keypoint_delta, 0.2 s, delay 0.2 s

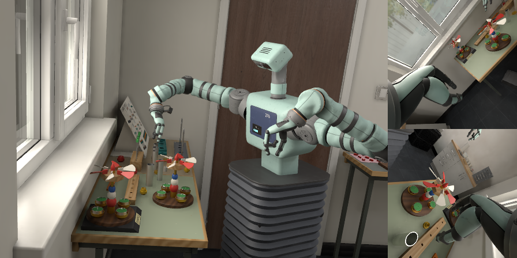R -122 461 1683, -16 98 -12, 33 -6 -94, 40, tips 12 3 105, 13 76 106, 5 37 62. L 283 347 1226, -1 100 0, 100 1 2, 7, tips 13 -25 105, 13 -54 106, 5 -37 62. Base. Camera 689, 2 23 97, 100 -9 0

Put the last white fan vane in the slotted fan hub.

R480525532525501516489503518t500500500i500500500m500500500 L500500500496500500505500500t500500500i500500500m500500499 B500500500
